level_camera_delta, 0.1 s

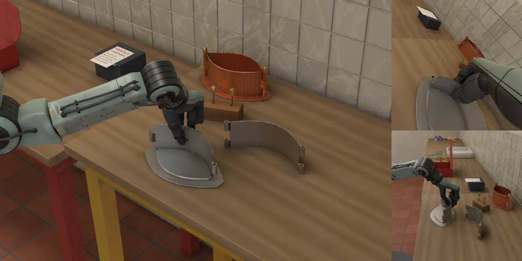R -61 878 1266, 5 100 2, 31 -4 95, 0, tips 19 47 148, 30 64 150, 7 63 150, -14 52 67. Camera 928, -2 56 83, 100 3 0

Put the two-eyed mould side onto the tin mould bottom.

R500503499500500500500t500500500i501500500m501500500r500500500
